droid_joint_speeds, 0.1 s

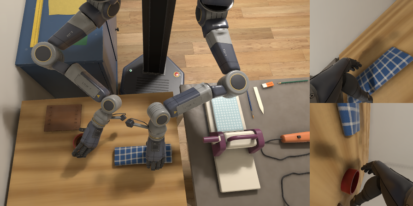R joints 37 76 -103 89 15 -86 38, 589 -280 46, 12 -77 -62, 99 15 0, 92, tips 15 -7 125, 21 100 126, 4 100 125, -13 101 122, -28 100 105. L joints 14 78 -88 73 45 -71 67, 613 23 44, 0 0 -100, -100 -3 0, 92, tips 15 6 125, 21 -101 125, 4 -100 125, -13 -101 122, -28 -100 104. Torso joints 449. Base. Camera 714 11 939, -35 1 -94, -8 100 4

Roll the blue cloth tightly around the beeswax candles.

[-0.02, -0.12, -0.10, -0.10, -0.12, 0.08, 0.10, 0.04, 0.000, 0.000, 0.000, 0.000, 0.000, 0.000, 0.000, 0.000, 0.000, 0.000, 0.000, 0.000, 0.000, 0.000, 0.000, -0.01, -0.07, -0.17, -0.07, -0.06, 0.17, 0.10, 0.04, 0.000, 0.000, 0.000, 0.000, 0.000, 0.000, 0.000, 0.000, 0.000, 0.000, 0.000, 0.000, 0.000, 0.000, 0.000, 0.003, 0.000, 0.000, 0.00]
